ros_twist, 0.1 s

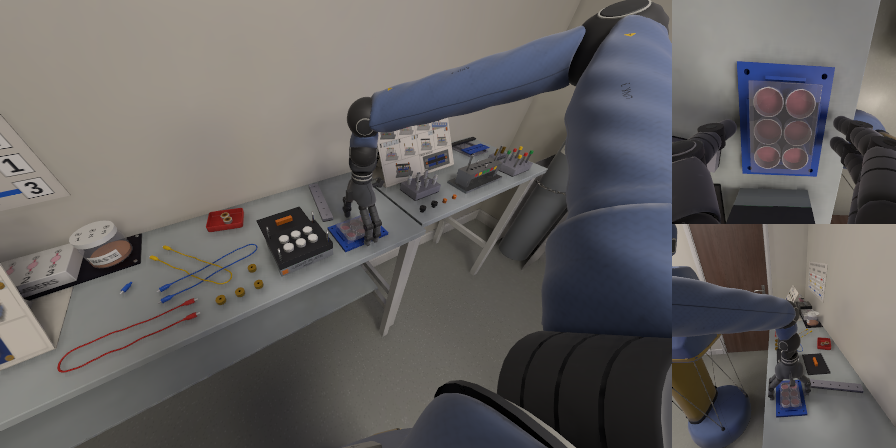R 675 -354 35, -1 -1 -100, -100 -9 1, 127, tips 0 -75 176, 15 75 178, -15 75 178. Base. Camera 133 -39 591, 69 -29 -66, -39 -92 0

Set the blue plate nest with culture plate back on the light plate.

twist: {linear: {x: 0.003, y: 0.002, z: -0.026}, angular: {x: 0.00, y: 0.00, z: 0.00}}
gripper: {position: 0.116}
thumb: {thumb_x: 0.000, thumb_y: 0.029, thumb_z: -0.005}
index: {index_x: 0.000, index_y: 0.000, index_z: 0.000}
middle: {middle_x: 0.000, middle_y: 0.000, middle_z: 0.000}
cmd_vel: {linear: {x: 0.000, y: 0.000}, angular: {z: 0.00}}
